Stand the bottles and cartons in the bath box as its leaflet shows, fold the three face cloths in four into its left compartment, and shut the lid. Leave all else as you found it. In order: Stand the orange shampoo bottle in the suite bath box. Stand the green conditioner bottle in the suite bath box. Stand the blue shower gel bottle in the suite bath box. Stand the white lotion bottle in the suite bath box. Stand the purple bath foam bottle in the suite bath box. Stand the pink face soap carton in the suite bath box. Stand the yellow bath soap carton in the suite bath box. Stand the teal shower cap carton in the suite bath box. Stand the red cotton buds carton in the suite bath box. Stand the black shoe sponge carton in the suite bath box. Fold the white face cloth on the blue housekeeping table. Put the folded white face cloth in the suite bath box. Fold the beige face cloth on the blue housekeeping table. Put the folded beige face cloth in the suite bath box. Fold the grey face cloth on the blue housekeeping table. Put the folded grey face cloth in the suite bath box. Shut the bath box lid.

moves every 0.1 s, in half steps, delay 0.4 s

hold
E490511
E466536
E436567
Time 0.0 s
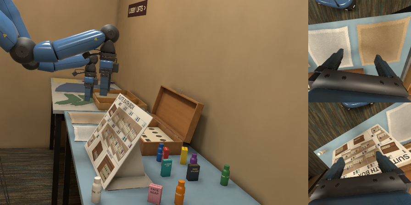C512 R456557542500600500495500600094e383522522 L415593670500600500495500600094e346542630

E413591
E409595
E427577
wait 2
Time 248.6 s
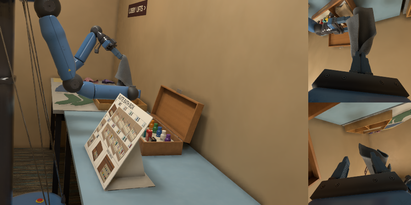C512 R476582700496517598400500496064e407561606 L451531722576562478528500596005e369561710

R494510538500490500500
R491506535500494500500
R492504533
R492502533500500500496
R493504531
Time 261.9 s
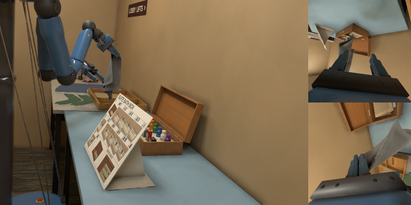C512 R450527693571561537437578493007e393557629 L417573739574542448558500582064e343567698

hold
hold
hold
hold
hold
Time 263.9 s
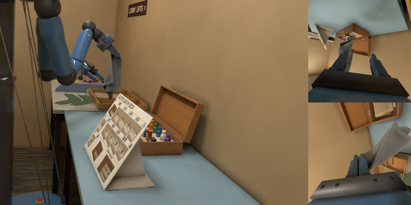C512 R450527693571561537437578493007e393557629 L417573739574542448558500582064e343567698

hold
hold
hold
hold
hold
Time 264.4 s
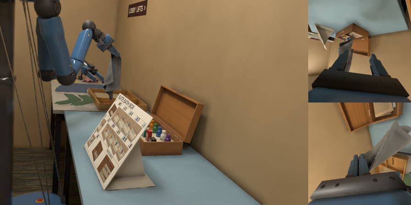C512 R450527693571561537437578493007e393557629 L417573739574542448558500582064e343567698

hold
hold
hold
hold
hold
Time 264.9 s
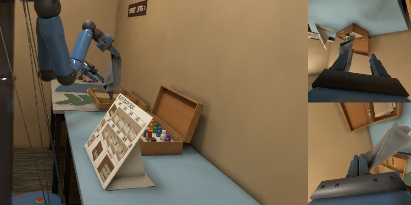C512 R450527693571561537437578493007e393557629 L417573739574542448558500582064e343567698

hold
hold
hold
hold
hold
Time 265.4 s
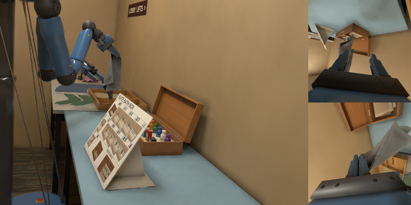C512 R450527693571561537437578493007e393557629 L417573739574542448558500582064e343567698

hold
hold
hold
hold
hold
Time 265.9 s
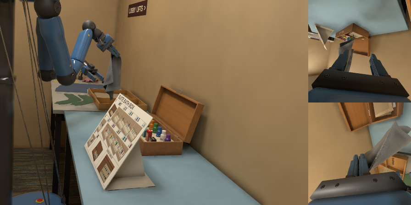C512 R450527693571561537437578493007e393557629 L417573739574542448558500582064e343567698

hold
hold
hold
hold
hold
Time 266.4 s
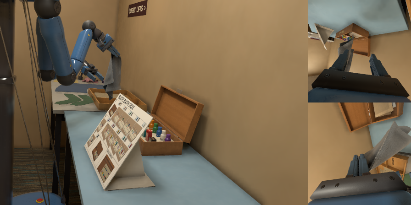C512 R450527693571561537437578493007e393557629 L417573739574542448558500582064e343567698

hold
hold
R500492500e500494500 L500494500e501492503
R500478500e500478500 L500478500e501478503
R498464499e499464502 L500462500e501464503
R498454499e501456504 L501452498e501460503
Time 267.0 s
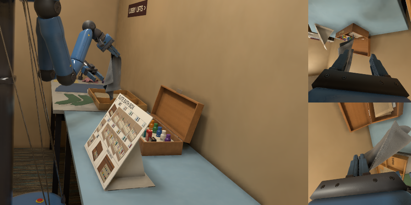C512 R450527693571561537437578493007e393557629 L417573739574542448558500582064e343567698

R498450499e502456507 L499450497e501460503
R501454498e502458505 L498456499e501460503
R500460500e499460502 L500460500e501460503
R500466500e498464495 L500466500e500460500
R500480500e495472490 L500480500e499466497
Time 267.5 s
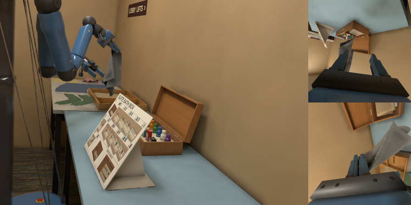C512 R450519693571560537437578493007e393550630 L417565739574542448558500581064e344560698

hold
hold
hold
hold
hold
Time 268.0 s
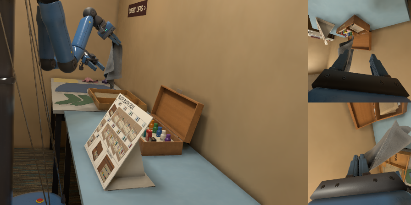C512 R450509693571561537437578493007e393540630 L417556739574542448558500581064e344549698

hold
R502504501503504503500 L502500501
R505512504505508508500 L503502503498500499500
R509520510507512515500 L504506506
R512526515511514521500 L505510508
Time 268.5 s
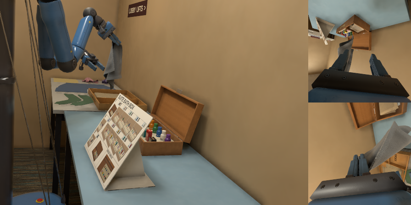C512 R450509693571561537437578493007e393540629 L417556739574542448558500582064e343549698

R513528517513516524500 L507512509
R513530517514518526500 L508510507
R513530517514518526500 L508510507
R512528515514518526500 L507510509
R512528515515518524500 L505510508499498497500
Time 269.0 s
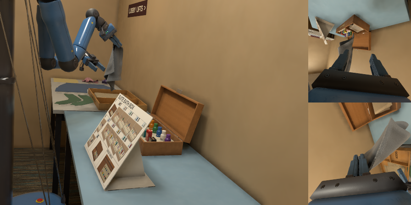C512 R452514695567566535429570503007e394539631 L418557740574542447558500581064e344549699

R511528517513516524500 L505510508
R511528517513516524500 L507510509
R511526517515518524500 L507510509
R512524515513520524500 L508508507
R510522512510522521500 L508508507
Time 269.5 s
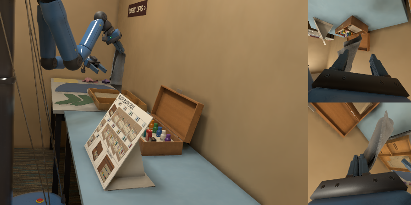C512 R455522700555576533417550525007e399537633 L420560742575541447558500582064e345549701

R509518512508524520500 L506508506
R507516511508526520500 L506508506
R505514508506528517500 L506506506498498499500
R505514508506528517500 L505506508
R505514508506526517500 L505506508
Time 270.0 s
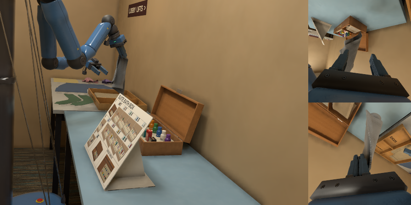C512 R458529704544584533415527545007e403535634 L422563745575541447557500582064e346549703

R505514508506526517500 L508506507501500498500
R505514508506528519500 L509508505
R507514511506528519500 L506508506
R507514511506526517500 L506506506
R505514510506526517500 L506506506500498500500
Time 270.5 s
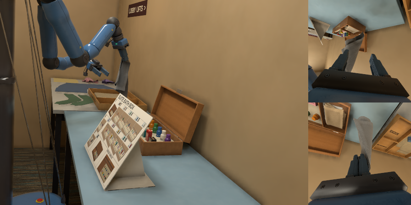C512 R460534707537588528425511565007e406532637 L423565747575540448557501582064e347548705

R505512510506526517500 L506508506
R505512510506528517500 L508508507
R505514508505528517500 L508506507
R505512508505528515500 L506504506
R504508508504530512500 L504504506498500499500
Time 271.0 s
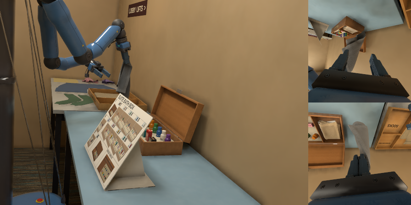C512 R462538710527593525446494584007e410529640 L426567749576539448556500583064e348548707

R502506507503532510500 L503504503
R502506507503532510500 L503502503501498498500
R502504505501530509500 L503502503
R503504503501532509500 L501504503
R502506505503534510500 L503504503
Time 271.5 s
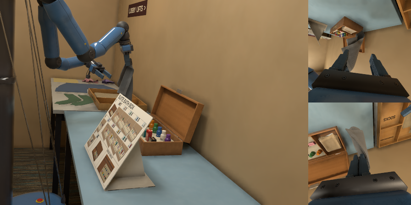C512 R464542713520595522473483595007e413526642 L428569751576539448556501583064e349548709

R504506506504532508500 L503502503
R504504506502530507500 L503502503
R502504505501532509500 L503502503
R501504504501532509500 L503502503
R502504505502532507500 L503504503498498499500
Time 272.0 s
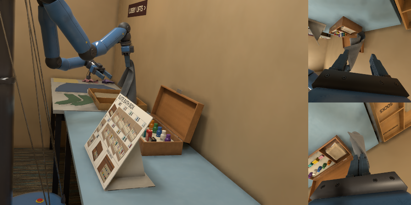C512 R464543714518597519501481598007e414523645 L428570751577538449556500583064e349548709

R502504505502530507500 L503504503
R502506505501530509500 L503502503
R502506505503532510500 L505502504
R502504507504532508500 L505502504
R502504507502532507500 L503502503
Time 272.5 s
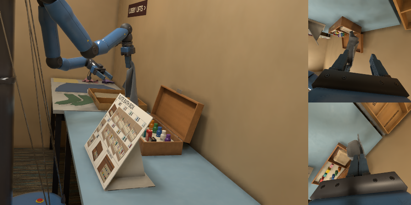C512 R465545716515598515533481593007e416520647 L430571752577538449555500583064e350547710

R502504505501532509500 L503504503
R502504505501530509500 L503504503
R502502505502522505500
R501502503501516503500 L500500500
R500502500501508503500 L500500500
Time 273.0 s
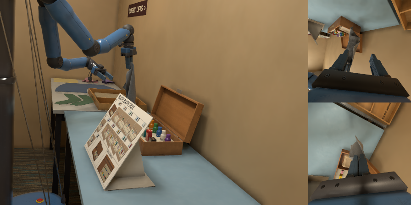C512 R466547718511599512563484576007e417517649 L431572754577538449555501584064e351547712

hold
R499498497500500500500
hold
hold
hold
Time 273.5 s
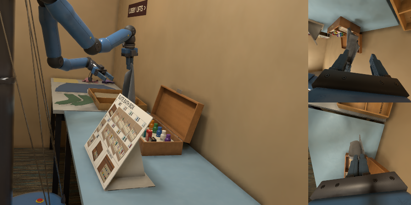C512 R466548719508599511577486562007e419515650 L431573754577538449555501584064e351547712

hold
R500500500
hold
hold
hold
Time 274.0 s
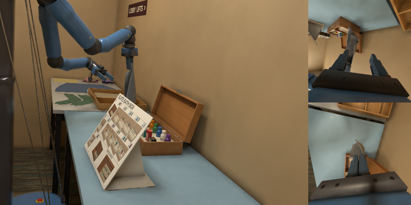C512 R466548719508599511577486562007e419516650 L431573754577538449555501584064e351547712

hold
hold
hold
hold
hold
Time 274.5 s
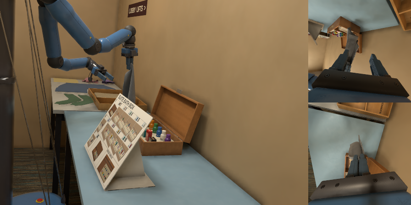C512 R466548719508599511577486562007e419516650 L431573754577538449555501584064e351547712

hold
hold
hold
hold
hold
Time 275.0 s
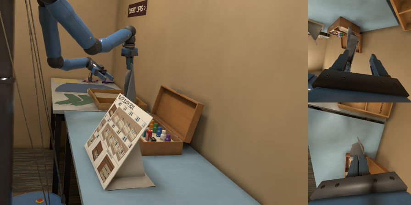C512 R466548719508599511577486562007e419516650 L431573754577538449555501584064e351547712

hold
hold
hold
hold
hold
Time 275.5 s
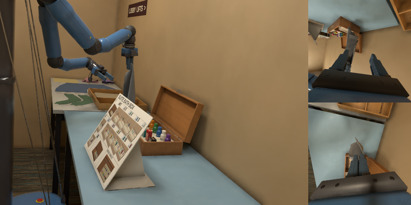C512 R466548719508599511577486562007e419516650 L431573754577538449555501584064e351547712

hold
hold
hold
hold
hold
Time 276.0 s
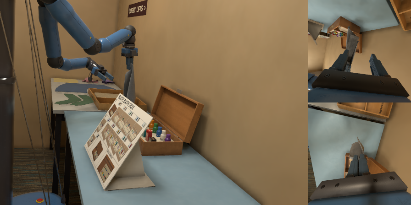C512 R466548719508599511577486562007e419516650 L431573754577538449555501584064e351547712

hold
hold
hold
hold
hold
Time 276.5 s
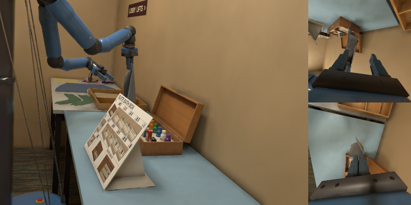C512 R466548719508599511577486562007e419516650 L431573754577538449555501584064e351547712

hold
hold
hold
hold
hold
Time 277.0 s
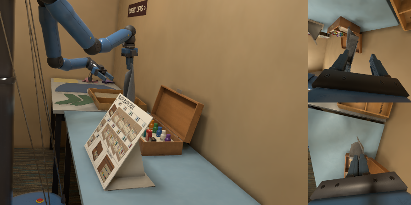C512 R466548719508599511577486562007e419516650 L431573754577538449555501584064e351547712

hold
L507500492
L516502485501500498495
L525504477
L534506470500502500494
L538506465
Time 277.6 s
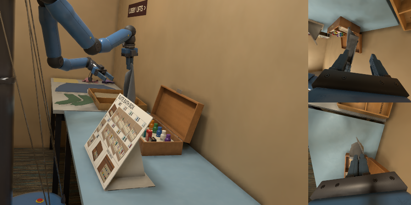C512 R466548719508599511577486562007e419516650 L432573754577538449555501584064e351547712

L538506465500502500500
L538506467500502500494
L538506467500502500500
L540506466500502500494
L540506466500502500500
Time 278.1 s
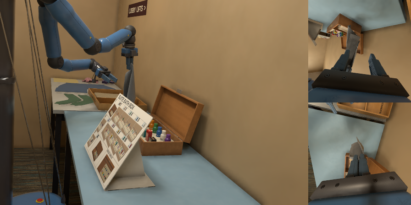C512 R466548719508599511577486562007e419516650 L440574747577537448556500583058e352547710

L538506467500502500494
L534506470500502500500
L526504475500502500496
L519502482
L510500491
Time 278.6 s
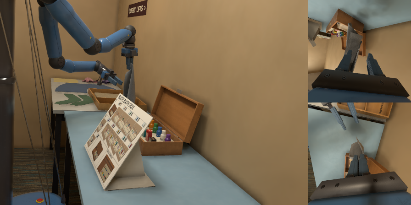C512 R466548719508599511577486562007e419516650 L451576737576537446558500582041e355547708

hold
hold
hold
hold
hold
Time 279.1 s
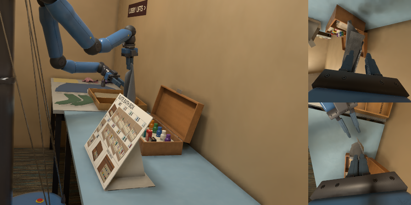C512 R466548719508599511577486562007e419516650 L457577732575538445559500581036e357547708

hold
hold
hold
hold
hold
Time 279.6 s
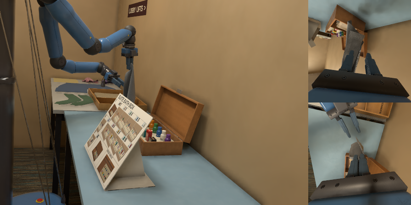C512 R466548719508599511577486562007e419516650 L457577732575537445559500581036e357547708

L503502497
L508504495500500500497
L514506492
L517508489
L518508485
L520508486500500500494
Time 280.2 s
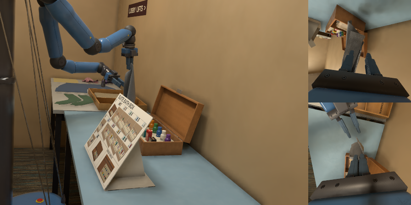C512 R466548719508599511577486562007e419516650 L457578732575537445559500581036e357547708

L519510488
L517508487
L512506490
L509504493
hold
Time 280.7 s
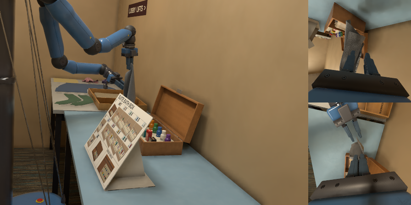C512 R466548719508599511577486562007e419516650 L462580728575537445559500581029e359546708

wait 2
L498500499500500500494
hold
L500500500500500500494
hold
L500498500500500500496
hold
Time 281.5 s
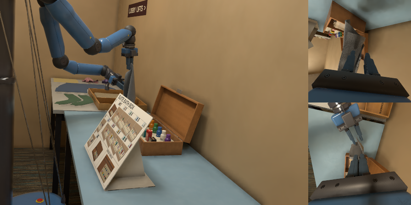C512 R466548719508599511577486562007e419516650 L465582727575537445559501581029e360546708

hold
hold
L500500500500500500494
hold
L500498500501500498496
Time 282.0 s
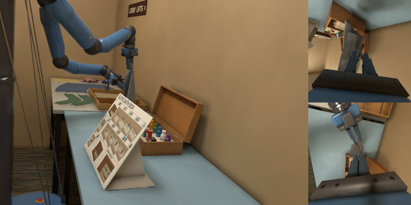C512 R466548719508599511577486562007e419516650 L465582727575537445559501581021e360546708

hold
L498500499500500500497
hold
L500500500500500500497
hold
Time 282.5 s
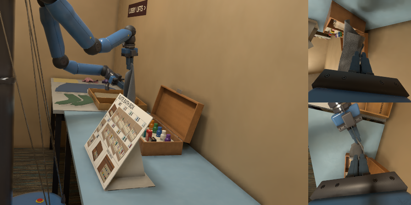C512 R466548719508599511577486562007e419516650 L465582727575537445559500581008e360546708

hold
L500498500500500500504
hold
hold
hold
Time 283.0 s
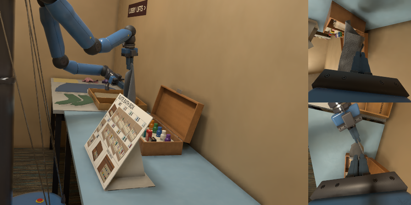C512 R466548719508599511577486562007e419516650 L465582727575537445559500581003e360546709

hold
hold
hold
R499500497499494497500 L496498501
R498500495499486497500 L493496502503500503500
R496500492499478496500 L490492505505502504500
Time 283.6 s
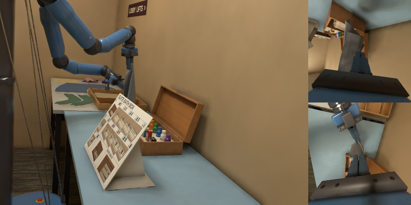C512 R466548719508599511577486562007e419516650 L465581727575537445559500581003e360546709

R498502489498472493500 L487488506507502505500
R496502488499470491500 L487488506507502505500
R496502488499468491500 L487490506507502505500
R496502488497468490500 L486490508509502505500
R498500489497468490500 L486488508509502505500
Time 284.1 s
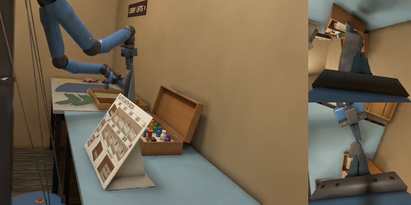C512 R466548718509599512570485570007e418517649 L464581727574539446559500581003e360546708

R495502490498468493500 L486488508507502505500
R496502488498468493500 L486488508507502505500
R496502488499468491500 L486488508507502505500
R498502489499468491500 L486488508507502505500
R498502489498468493500 L486488508509502505500
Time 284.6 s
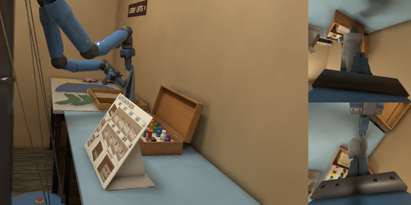C512 R465549715514598513545482588007e415521646 L460578729571547448561497579003e358547708

R496502488496468492500 L486488508509502505500
R496502488497468490500 L487488506507502505500
R495504490499468491500 L487488506507502505500
R496502488498468493500 L485488507509502505500
R495502485495468492500 L485488507511502506500
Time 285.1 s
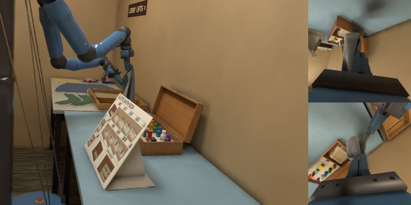C512 R464549711516597517514481597007e413526642 L457574732568554450562494578003e358547707

R493504485493470489500 L484488503511502504500
R492504486493470489500 L485488501514502503500
R490504486493470489500 L485488501514502503500
R491502484494470487500 L485486499514502503500
R491504484492470486500 L484486498516502504500
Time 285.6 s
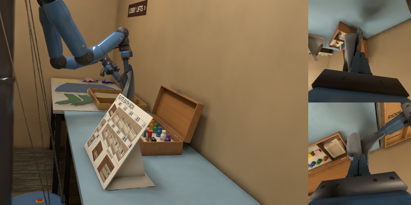C512 R463550708519596520479485597007e411529638 L452571734564562454564490576003e357547707

R491504484491470488500 L483486500516502504500
R491504484491470488500 L485486501516504504500
R491504484491470488500 L485486501514504503500
R490504486491470488500 L485486501514502503500
R490502486491470488500 L485488501516502504500
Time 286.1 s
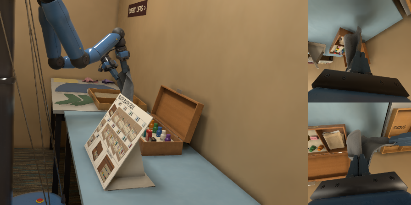C512 R461551704524595520454494588007e407533634 L448568734561569462565483574003e355548705

R491504484491470488500 L485486501516502504500
R493504485492470486500 L483486500514502503500
R491504484492470486500 L484486498516502504500
R489504483491470488500 L485486499516502504500
R488504485490472488500 L484488498516504504500
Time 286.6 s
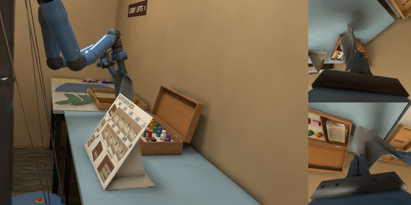C512 R458553699529594520428508569007e403537630 L444564735558577472568474568003e353548703

R488504485488472487500 L482490498516504502500
R485504484485474488500 L482492498518506502500
R483504483485476488500 L482494496518506502500
R482506485483474488500 L481494493519506501500
R482504485481474487500 L481492493521506501500
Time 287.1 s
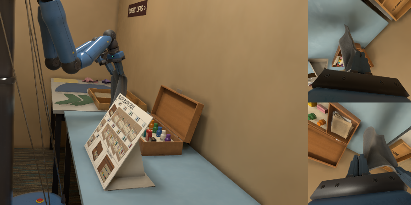C512 R456554695535591521414523545007e399541625 L439560734555582482571466562003e352549701

R483504483481476487500 L481492493521506501500
R483506483483476488500 L481494493519506501500
R484504486483474488500 L481494493519506501500
R482504485481474487500 L482492496519506501500
R482504485483476488500 L483492494519506501500
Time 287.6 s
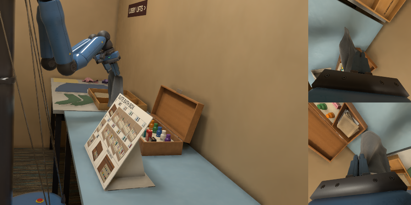C512 R451555691541590516409538518007e395543621 L434558733553585495574457551003e347549697

R485504484483476488500 L481494493518506502500
R485504484481476487500 L481494493518506502500
R484504486483476488500 L483492494519506501500
R486502491488480491500 L487494495515504499500
R492502493491488495500 L490496498510504502500
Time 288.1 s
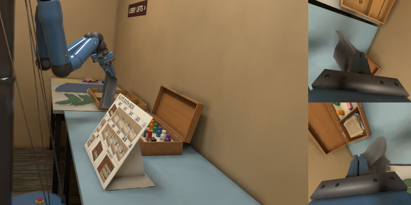C512 R446557686549587512414550489007e390545616 L429557731552585508577449538003e341549693

R495500496495494496500
L500500500
hold
hold
L500500500501500498500
